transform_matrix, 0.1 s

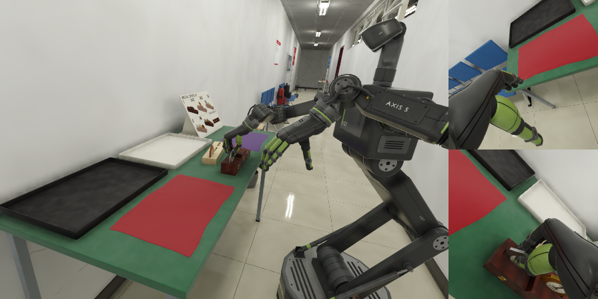R 558 -76 867, 5 0 -100, 99 -15 5, 1, tips 15 36 124, 20 53 126, 4 52 125, -13 49 122, -28 49 110. L 427 337 998, 0 0 -100, -100 0 0, 96, tips 15 12 123, 21 -106 124, 4 -106 125, -13 -107 122, -28 -104 102. Base. Camera 602 916 1235, -1 -94 -33, -100 -1 6
right matrix: 0.146 0.988 0.045 0.558 0.989 -0.146 -0.001 -0.076 0.006 0.045 -0.999 0.867; gripper: 0.001; thumb: 0.015 0.036 0.124; index: 0.020 0.053 0.126; middle: 0.004 0.052 0.125; ring: -0.013 0.049 0.122; little: -0.028 0.049 0.110
left matrix: 0.001 -1.000 -0.001 0.427 -1.000 -0.001 0.000 0.337 0.000 0.001 -1.000 0.998; gripper: 0.096; thumb: 0.015 0.012 0.123; index: 0.021 -0.106 0.124; middle: 0.004 -0.106 0.125; ring: -0.013 -0.107 0.122; little: -0.028 -0.104 0.102
base: 0.000 0.000 0.000

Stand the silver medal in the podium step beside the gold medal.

right matrix: 0.146 0.988 0.045 0.558 0.989 -0.146 -0.001 -0.076 0.006 0.044 -0.999 0.870; gripper: 0.003; thumb: 0.015 0.035 0.124; index: 0.019 0.055 0.126; middle: 0.004 0.054 0.125; ring: -0.013 0.051 0.122; little: -0.027 0.051 0.110
left matrix: 0.001 -1.000 0.000 0.427 -1.000 -0.001 0.001 0.337 -0.001 0.000 -1.000 0.998
